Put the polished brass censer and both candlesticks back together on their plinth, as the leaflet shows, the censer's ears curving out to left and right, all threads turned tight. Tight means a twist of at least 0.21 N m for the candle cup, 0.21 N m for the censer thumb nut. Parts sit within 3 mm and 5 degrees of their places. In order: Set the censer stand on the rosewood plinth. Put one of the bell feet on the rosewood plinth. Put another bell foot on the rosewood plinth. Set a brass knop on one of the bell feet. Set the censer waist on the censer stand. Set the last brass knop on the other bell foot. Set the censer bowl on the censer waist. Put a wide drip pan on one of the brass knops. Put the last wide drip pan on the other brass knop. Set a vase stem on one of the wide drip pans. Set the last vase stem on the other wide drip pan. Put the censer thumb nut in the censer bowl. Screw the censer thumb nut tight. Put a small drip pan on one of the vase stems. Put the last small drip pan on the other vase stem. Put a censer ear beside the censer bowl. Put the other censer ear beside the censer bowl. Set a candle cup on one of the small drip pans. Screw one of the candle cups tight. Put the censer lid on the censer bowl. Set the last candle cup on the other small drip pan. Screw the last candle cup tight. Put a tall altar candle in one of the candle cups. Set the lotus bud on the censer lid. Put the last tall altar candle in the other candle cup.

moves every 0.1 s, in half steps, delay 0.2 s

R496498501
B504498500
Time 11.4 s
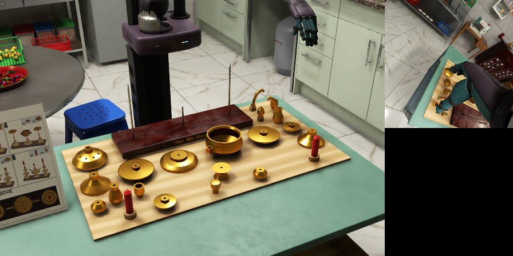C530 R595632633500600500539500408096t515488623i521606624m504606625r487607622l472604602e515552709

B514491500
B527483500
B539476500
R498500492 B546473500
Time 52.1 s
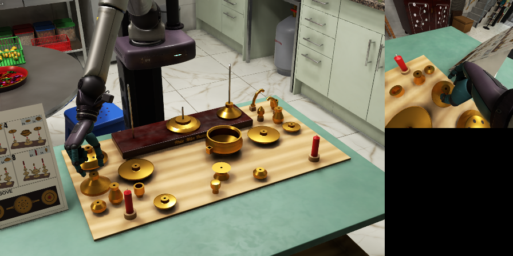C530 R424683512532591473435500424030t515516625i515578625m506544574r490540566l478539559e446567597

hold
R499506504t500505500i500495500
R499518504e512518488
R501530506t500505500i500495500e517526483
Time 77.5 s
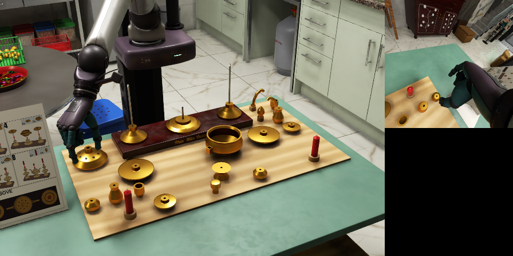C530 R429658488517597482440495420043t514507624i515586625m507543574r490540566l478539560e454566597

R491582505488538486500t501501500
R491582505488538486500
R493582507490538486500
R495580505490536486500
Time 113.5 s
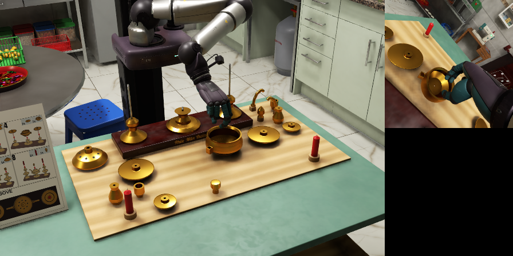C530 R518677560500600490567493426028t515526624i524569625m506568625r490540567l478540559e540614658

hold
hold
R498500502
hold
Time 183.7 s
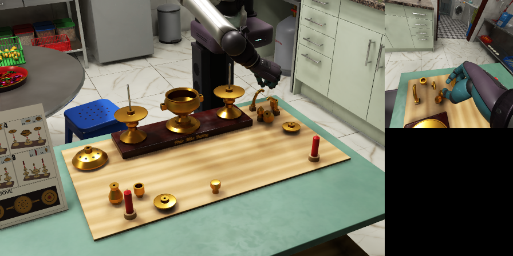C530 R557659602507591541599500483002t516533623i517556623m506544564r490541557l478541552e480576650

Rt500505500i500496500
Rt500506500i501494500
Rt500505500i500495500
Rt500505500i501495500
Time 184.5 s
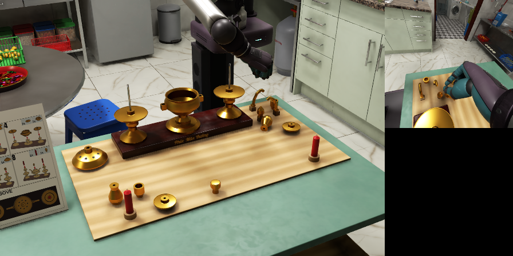C530 R554654603508590542598500481000t515537624i516554626m506543574r490540566l478539559e479575652

R526602470530514493500i500513499
R525612472532516491500
R520606479530514493500
R512586488523512494500
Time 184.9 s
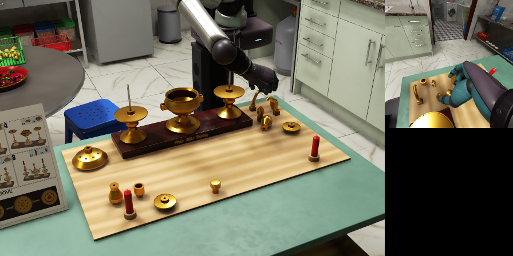C530 R558669598515582555597499474040t515509625i515585626m506543575r490540566l478539559e482592639

R507560493517508495500
R503532496
hold
hold
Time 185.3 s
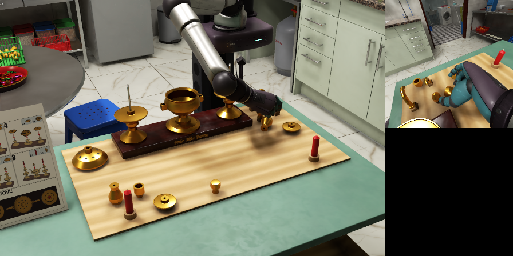C530 R561684596523572565595500467041t515508624i515585625m506543575r490540566l478539559e485604634

hold
R500512500500502502500t500506500i500495500
R498526500500504502500
R498538500500504500500i500495500
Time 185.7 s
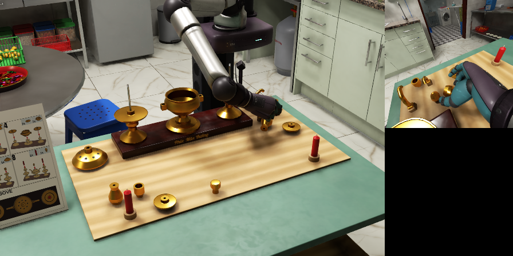C530 R561685595523572566594500467040t515509624i515585625m506543575r490540566l478539559e485605634

R498540500t500504500i500495500
R500538500i500495500
R500532502t500503500i500495500
R500520502t500504500i500495500
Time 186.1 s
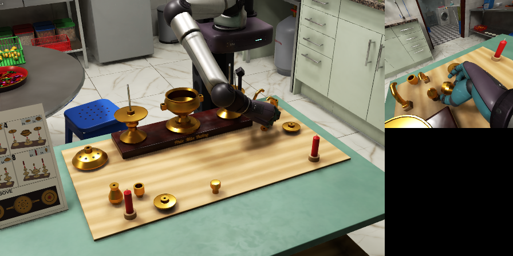C530 R560692595524572565594500465031t515515624i515578625m506543575r490540566l478539559e485609633

Ri500495500
Rt500504500i500495500
Rt500504500i500495500
Rt500504500i499500500
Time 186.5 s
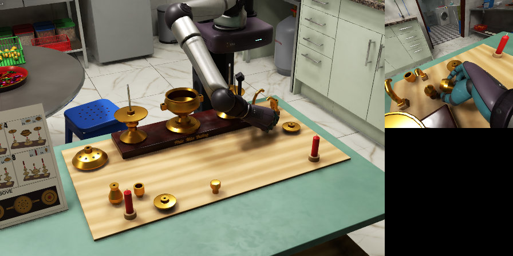C530 R560695595524572565594500465024t515519624i515572625m506543575r490540566l478539559e485611633

Rt500505500i500501500
Rt500501500i500498500
Rt500509498i501489498m500500498r500500498l501501499
Rt501517495i502481495m500500497r500500497l501501498
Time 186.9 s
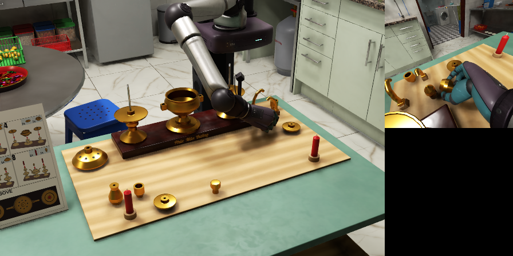C530 R560695595524572565594500465021t515522625i515572626m507543575r490540566l478539559e485611633

Rt502523494i503477493m500500497l501501497
Rt502522494m500500497r500500497
R500496502t502523494i503477493m500500497r500500497l500500498
R500482502m500500497l500500498e493494507
R500464502m500500497r500500497l500500498
R500450502
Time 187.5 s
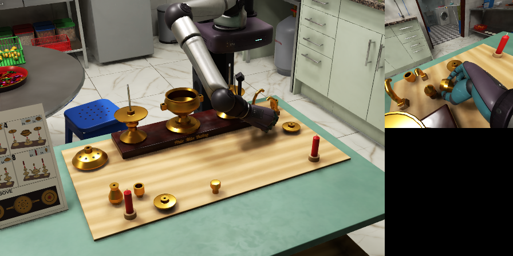C530 R560695595524572565594500465018t515523624i514569625m507543570r490540562l479540556e485611633

R502444500m500500497r500501497l500501498
R502448500
R502456502m500500497r500501498l500501498
R500472502
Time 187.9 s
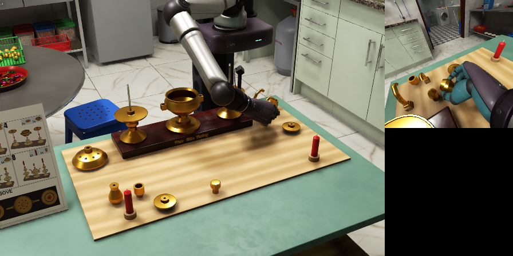C530 R560687595524572565594500465018t514523624i514569625m507543566r490540559l479540553e484605634

Rm500501498r500501498l500501498
hold
hold
R500498498490506512500m500501499r499501499
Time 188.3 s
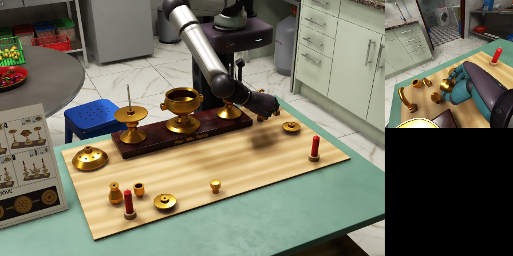C530 R560682595524572565594500465018t514523624i514569625m507544564r490541557l478541552e484603635

R499498494482512523500
R500496490476516532500
R498498489474518534500
R500498488474518534500
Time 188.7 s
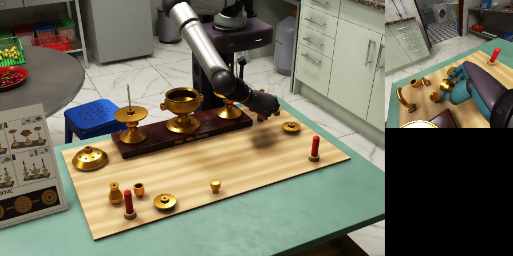C530 R560683594520578559592506461019t514523624i514569625m507545563r490542556l478542551e484595637

R498500489474518534500
R500498490474518534500
R500500490474516534500
R502500488474516534500
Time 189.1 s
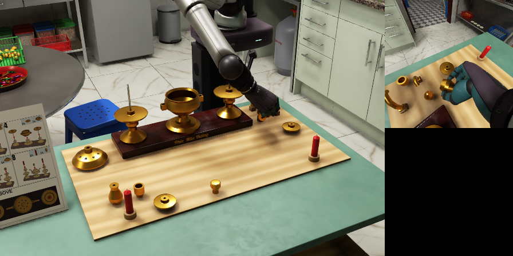C530 R559683591508589545584517449019t514523624i514569625m507545563r489542556l478542551e490581639

R502500488474516534500
R502500488473518536500
R500500490473518536500
R500500490474516534500
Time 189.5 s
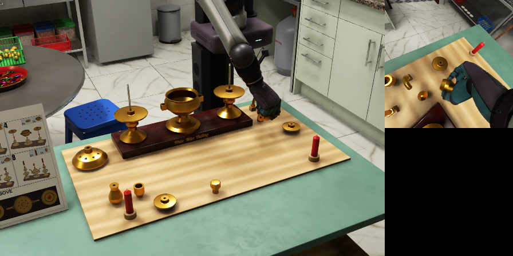C530 R559684588493595530574525438019t514523624i514569625m507545563r489542556l478542551e505567640

R500502488474516534500
R500502488474516534500
R502502486473516536500
R502500488473516536500e697492535
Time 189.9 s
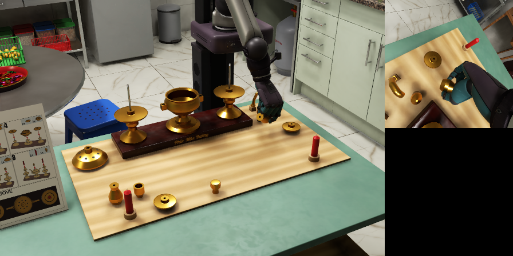C530 R558685585475595517561529426019t515523624i514569625m507545563r489542556l478542551e530557643

R500500486473518536500e703512544
R500502488473518536500e706538553
R499502486473516536500
R501502484473516536500
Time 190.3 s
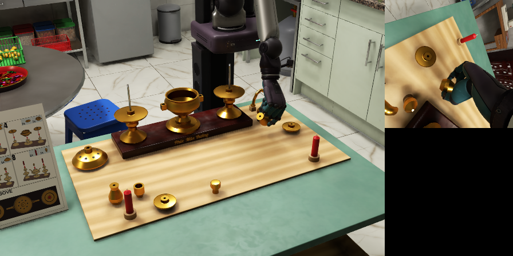C530 R558686582457590506546528416019t515523624i514569625m507545563r489542556l478542551e565557649

R499502484473516538500
R499504484473516538500
R499504484471518537500
R499506484471518536500
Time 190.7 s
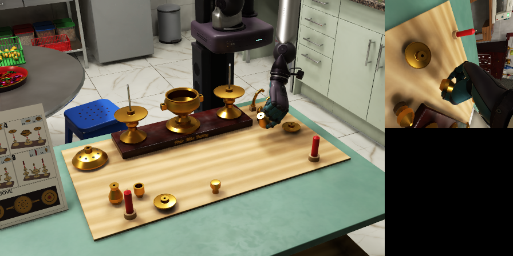C530 R557687579439579498532522408019t515523624i514569625m507545563r489542556l478542551e595572661

R499508486473516536500
R498510487473516536500
R498514489476516534500
R497526491484510523500
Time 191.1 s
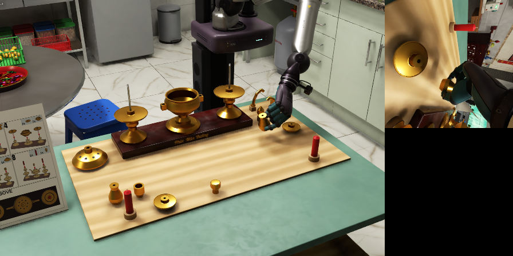C530 R557688576423564494518512402019t515523624i514569625m507545563r489542556l478542551e612595671

R497534493
R494526497497502504500
R496514499
hold
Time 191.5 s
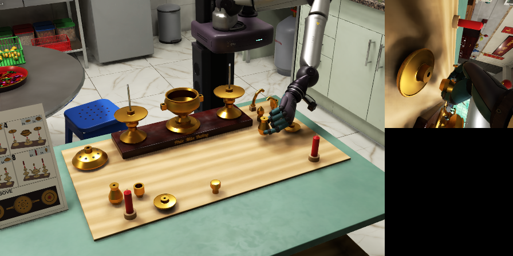C530 R556692574415552493511505401019t515523624i514569625m507545563r489542556l478542551e615608673

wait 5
R496498501
Rt500523493r500501500
hold
hold
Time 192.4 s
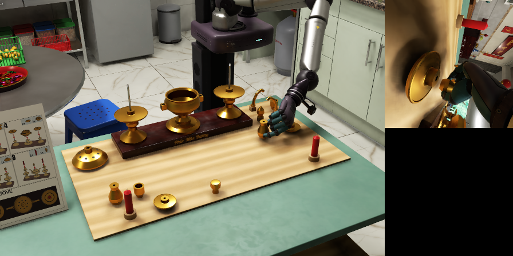C530 R556693574415552493511504401019t515523624i514569625m507545563r489542556l478542551e615609673

hold
R496498501
R496498501502500500500
R496502501
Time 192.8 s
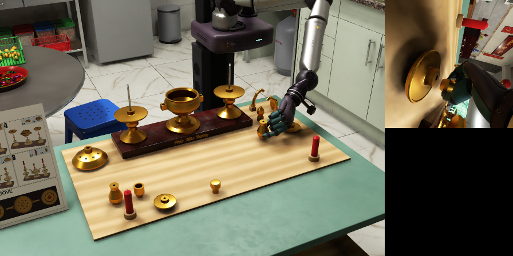C530 R556693574415552493511504401019t515523624i514569625m507545563r490543556l478542551e615609673

R498506502
R498508502
R498510502
R498510502
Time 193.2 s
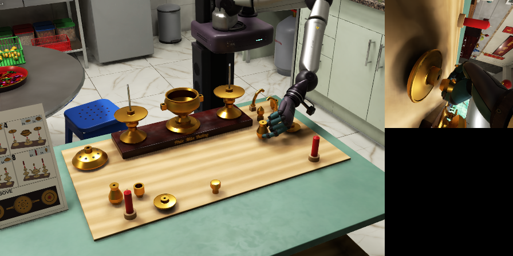C530 R556694575415552494511505401019t515523624i514569625m507545563r490543556l478542551e615609672

R498510502
hold
hold
R498498500
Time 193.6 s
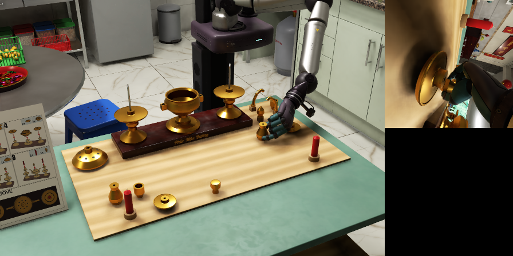C530 R556696575415552494511505401019t514523624i514569625m507545563r490543556l478542551e615611672

hold
hold
R498498502
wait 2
Rt501511498i502488498
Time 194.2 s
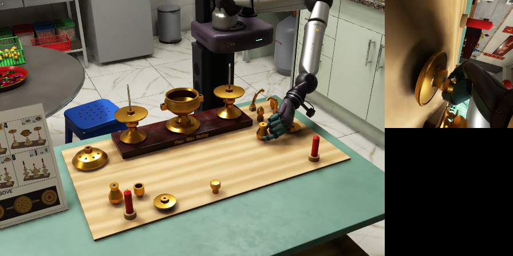C530 R556696575415552494511505401019t514523624i514569625m507545563r490543556l478542551e615611672

R502496502498500500500t500499500i500499500
R520486504t500498500i500502500
R542472503t500496500i500504500
R556458504500500498500t500491500i500510500m500499503r500499502l500499501
R556452506501500496500t500484500i500517500m500499507r500500504l501497503
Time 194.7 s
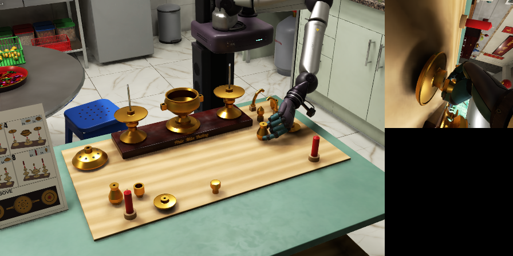C530 R558694575415552493511504401022t514521624i514571625m507545563r490543556l478542551e615609674

R536458504507496485500t500487500i500514500m500498507r500499504l500499504
R516468503511492472500i501508500m500499507r500498506l501499503
R496476501515488464500t501498500m500500505r500498505l500501504
R492478501515488460500r500499504l501499505
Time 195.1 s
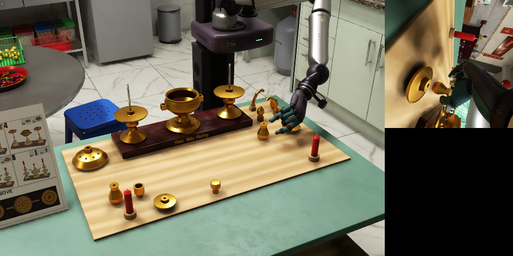C530 R567687575418557493512506401043t514507624i514587626m507543569r490542560l478540554e614597674

R490478500515488460500m499500502
R486478500516488458500r500500502
R484480499516488458500m500500501
R482480499516488458500
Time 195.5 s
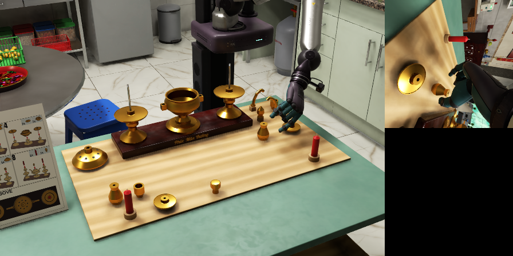C530 R566685575432573494520511403045t515506624i515588626m507543573r490541565l479539559e606583670

R482482499516488458500
R480484500515488460500
R480486498513488460500
R482488499513488462500
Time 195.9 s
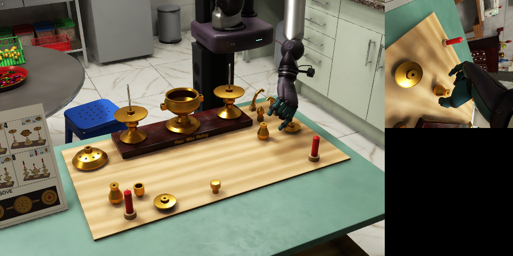C530 R564682575455589498532514406045t515506624i515588626m506543574r490540566l479539559e578560655

R482492497513488464500
R480494498515490464500
R478496498515490464500e298514462
R476496496513490462500
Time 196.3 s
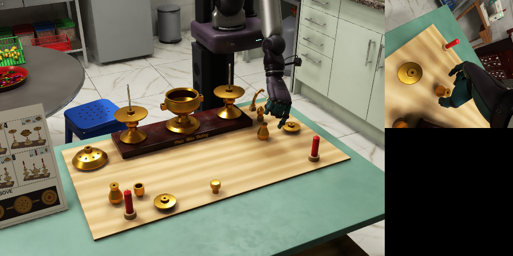C530 R562681575476597503542513410045t515506624i515588626m507543574r490540566l479539559e545554646

R476500498515488460500
R476502498516488458500
R474500495516488458500
R474502495516488458500
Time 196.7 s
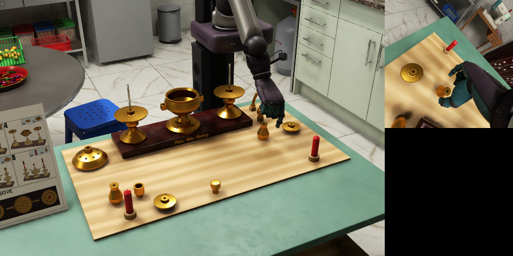C530 R559681575497599511551511415045t515506624i515588626m507543574r490540566l479539559e509562642

R474502497516488458500
R476500498516488458500
R478498498513490462500
R486498500509494475500
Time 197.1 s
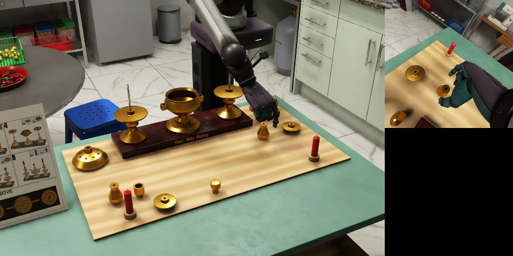C530 R556681574520596521559505419045t515506624i515588626m507543574r490540566l479539559e482583644

hold
hold
hold
hold
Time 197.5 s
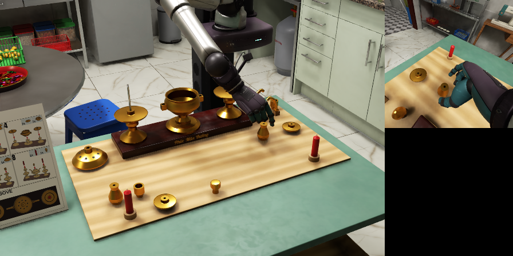C530 R553680574533591526562500422045t515506624i515588626m507543574r490540566l479539559e475592645

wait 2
R504498503
R503498505
R503500505
hold
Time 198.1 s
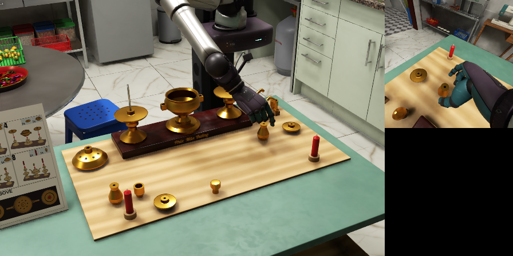C530 R554680574533591526562500422045t515506624i515588626m507543574r490540566l479539559e475592645

hold
R502498502
Rt500502500i500499500
R502512502t500505500i500496500
R504530503
R504550501t500504500i500496500
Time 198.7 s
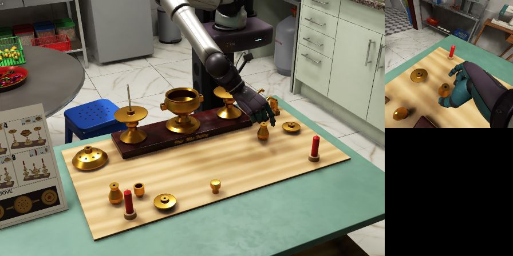C530 R554681574533591526562500422044t515507624i515587626m507543574r490540566l479539559e476592645

R504558501t500504500i500496500
R502558502t500504500i500496500
R502548502i500495500
R500532502500500500500t500503500i500495500
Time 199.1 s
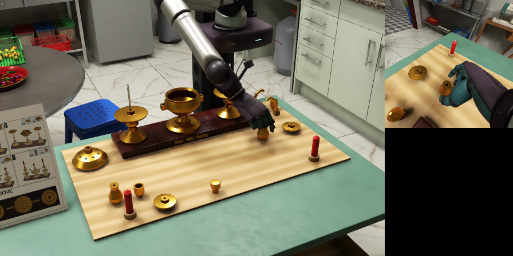C530 R555690574533591526562500422036t515512624i515582626m507543574r490540566l479539559e476599643

Rt500503500i500495500
Rt500504500i500495500
Rt500504500i500495500
Rt500504500i500494500
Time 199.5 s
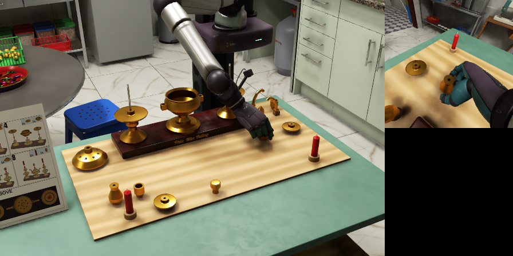C530 R555695574533591527562500422029t515516624i515576626m507543574r490540566l479539559e476602642

Rt500504500i500494500
Rt500504500i500494500
Rt500504500i500499500
Rt500504499i500494498
